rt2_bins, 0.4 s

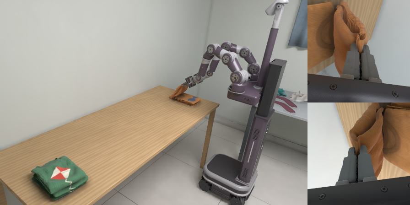R 582 -46 175, 78 21 -59, -60 0 -80, 7. L 584 69 172, 78 -17 -60, 61 0 80, 7. Base. Camera -425 1963 920, 53 -75 -41, -80 -60 7

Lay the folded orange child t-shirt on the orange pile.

0 108 128 112 129 125 130 244 107 128 111 126 125 126 242 128 128 128
